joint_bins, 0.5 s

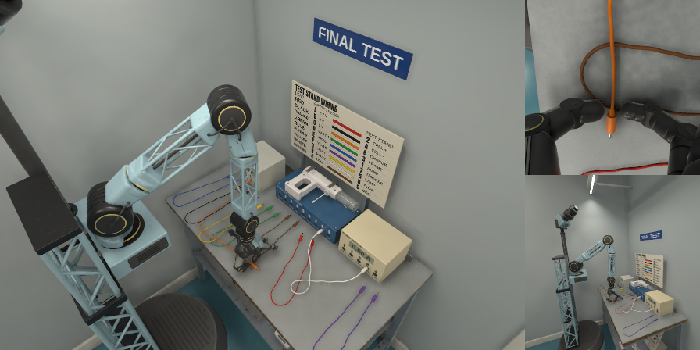R joints 22 52 -6 133 -28 -6 -4, 432 -208 5, 0 -3 -100, 99 11 -1, 19, tips 0 -22 157, 30 125 157, 0 20 160, -30 125 157. Torso joints 630. Camera -34 -911 1326, 45 56 -69, 76 -65 -4

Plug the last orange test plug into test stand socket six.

128 126 129 129 128 130 128 34 128 128 129 128 128 128 128 128 128 128 128 128 128
